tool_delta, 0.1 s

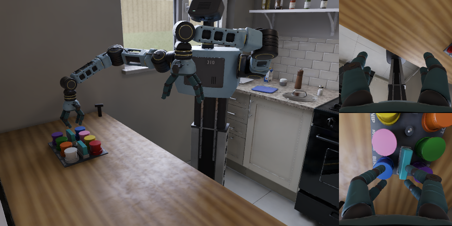R -522 546 1296, -2 100 -1, -71 -2 -71, 39, tips 19 -28 131, 19 28 131, -19 28 131, -19 -28 131. L 47 271 889, 0 100 0, -93 0 37, 112, tips 19 66 131, 19 -66 131, -19 -66 131, -19 66 131. Base. Camera 648, 0 35 94, 100 0 0

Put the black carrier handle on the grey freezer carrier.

R461448488501501481502t500499500i500501500m500501500r500499500 L499500500500500500500 B500500500
